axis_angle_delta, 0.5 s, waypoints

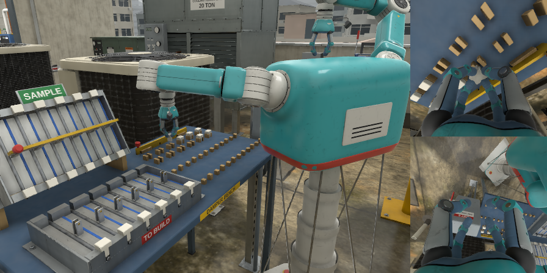R 271 -197 397, 0 0 -100, 0 100 0, 40, tips 0 -27 123, 26 0 123, 0 26 123, -26 0 123. L 508 384 68, 1 -1 -100, -50 86 -1, 21, tips 0 16 122, 14 0 122, 0 -18 123, -14 0 122. Base. Camera -650 765 488, 85 -40 -34, -43 -90 -1

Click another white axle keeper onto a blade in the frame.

right position: 0.0 0.0 0.0; gripper: 4.0; thumb: 0.0 0.0 0.0; index: 0.0 0.0 0.0; middle: 0.0 0.0 0.0; ring: 0.0 0.0 0.0
left position: -7.3 4.2 6.0; rotation: 0.43 0.90 -0.03 0.1; gripper: 0.6; thumb: 0.0 -3.7 -3.3; index: -4.3 0.0 -5.1; middle: 0.0 4.7 -5.3; ring: 4.3 0.0 -4.9
base: 0.0 0.0 0.0
